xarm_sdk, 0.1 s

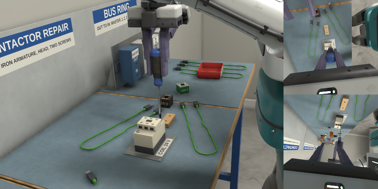R 431 -145 260, 17 89 -43, -98 19 0, 55. L 394 0 218, 0 0 -100, -99 15 0, 29. Base. Camera 218 734 478, 27 -88 -40, -96 -26 -7
right.set_servo_cartesian([431.4, -145.3, 259.8, 179.9, 64.8, -101.1])
right.set_gripper_position(364)
left.set_servo_cartesian([393.7, 0.1, 217.6, -179.9, 0.0, -98.7])
left.set_gripper_position(192)
base.move(0.0, 0.0, 0.0)

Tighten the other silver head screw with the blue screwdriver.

right.set_servo_cartesian([431.3, -145.3, 259.6, 179.9, 64.8, -101.1])
left.set_servo_cartesian([392.6, -0.8, 217.6, -179.9, 0.0, -70.2])
left.set_gripper_position(0)
